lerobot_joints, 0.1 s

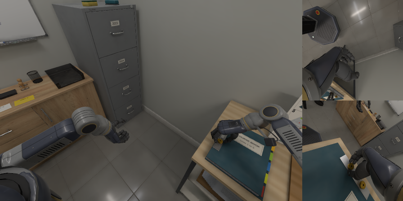R joints 58 65 -75 73 97 -86 -75, 493 -264 47, 0 0 -100, 8 100 0, 25, tips 14 26 124, 24 66 125, 7 67 126, -10 41 61, -22 40 56. L joints 77 66 -92 124 61 -75 -154, 446 217 102, 84 -34 -43, 43 -9 90, 47, tips 15 -16 124, 21 -78 125, 4 -78 125, -13 -78 122, -28 -80 109. Torso joints 527. Base. Camera 116 15 596, 73 14 -66, 19 -98 0
{"right_j1.pos": 57.6, "right_j2.pos": 64.8, "right_j3.pos": -74.7, "right_j4.pos": 72.9, "right_j5.pos": 96.7, "right_j6.pos": -85.9, "right_j7.pos": -74.7, "right_grip.pos": 26, "right_thumb_x.pos": 13.8, "right_thumb_y.pos": 26.2, "right_thumb_z.pos": 124.3, "right_index_x.pos": 23.9, "right_index_y.pos": 65.9, "right_index_z.pos": 124.9, "right_middle_x.pos": 6.6, "right_middle_y.pos": 67.3, "right_middle_z.pos": 125.8, "right_ring_x.pos": -10.0, "right_ring_y.pos": 41.4, "right_ring_z.pos": 60.6, "right_little_x.pos": -21.9, "right_little_y.pos": 39.9, "right_little_z.pos": 55.7, "left_j1.pos": 77.4, "left_j2.pos": 66.2, "left_j3.pos": -91.7, "left_j4.pos": 124.1, "left_j5.pos": 61.0, "left_j6.pos": -75.2, "left_j7.pos": -154.3, "left_grip.pos": 49, "left_thumb_x.pos": 15.1, "left_thumb_y.pos": -16.0, "left_thumb_z.pos": 124.4, "left_index_x.pos": 21.1, "left_index_y.pos": -78.1, "left_index_z.pos": 125.4, "left_middle_x.pos": 4.1, "left_middle_y.pos": -77.9, "left_middle_z.pos": 125.5, "left_ring_x.pos": -12.6, "left_ring_y.pos": -78.2, "left_ring_z.pos": 121.8, "left_little_x.pos": -27.7, "left_little_y.pos": -80.2, "left_little_z.pos": 109.0, "t1.pos": 527.1, "forward.pos": 0.0, "left.pos": 0.0, "turn_left.pos": 0.0}

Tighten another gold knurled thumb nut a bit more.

{"right_j1.pos": 50.8, "right_j2.pos": 67.4, "right_j3.pos": -73.8, "right_j4.pos": 63.9, "right_j5.pos": 99.8, "right_j6.pos": -95.2, "right_j7.pos": -91.8, "right_grip.pos": 26, "right_thumb_x.pos": 14.3, "right_thumb_y.pos": 26.4, "right_thumb_z.pos": 124.8, "right_index_x.pos": 23.9, "right_index_y.pos": 66.9, "right_index_z.pos": 124.9, "right_middle_x.pos": 6.6, "right_middle_y.pos": 67.7, "right_middle_z.pos": 125.8, "right_ring_x.pos": -10.0, "right_ring_y.pos": 41.4, "right_ring_z.pos": 62.7, "right_little_x.pos": -21.9, "right_little_y.pos": 40.0, "right_little_z.pos": 57.5, "left_j1.pos": 77.5, "left_j2.pos": 66.2, "left_j3.pos": -91.7, "left_j4.pos": 124.2, "left_j5.pos": 61.0, "left_j6.pos": -75.2, "left_j7.pos": -154.3, "left_grip.pos": 49, "left_thumb_x.pos": 15.3, "left_thumb_y.pos": -16.5, "left_thumb_z.pos": 124.4, "left_index_x.pos": 21.2, "left_index_y.pos": -78.3, "left_index_z.pos": 125.4, "left_middle_x.pos": 4.2, "left_middle_y.pos": -77.4, "left_middle_z.pos": 125.7, "left_ring_x.pos": -12.6, "left_ring_y.pos": -78.0, "left_ring_z.pos": 121.7, "left_little_x.pos": -27.8, "left_little_y.pos": -80.7, "left_little_z.pos": 109.0, "t1.pos": 527.1, "forward.pos": 0.0, "left.pos": 0.1, "turn_left.pos": 0.0}
